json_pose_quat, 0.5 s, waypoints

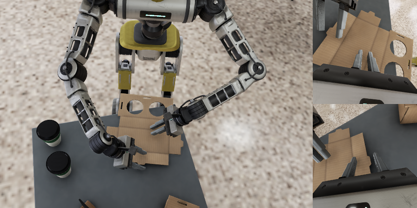R 584 -26 23, 4 71 -70, 100 -8 -2, 50. L 461 18 34, 9 -69 -72, -99 -13 0, 16. Base. Camera 946 -73 1085, -50 8 -86, 0 100 9
{"right": {"position": [0.584, -0.026, 0.023], "rotation": [0.267, -0.680, -0.625, -0.276], "gripper": 0.050}, "left": {"position": [0.461, 0.018, 0.034], "rotation": [0.248, 0.696, -0.612, 0.280], "gripper": 0.016}, "base": [0.000, 0.000, 0.000]}

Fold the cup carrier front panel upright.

{"right": {"position": [0.586, -0.026, 0.019], "rotation": [0.300, -0.692, -0.610, -0.244]}, "left": {"position": [0.475, 0.018, 0.005], "rotation": [0.246, 0.699, -0.609, 0.282]}}
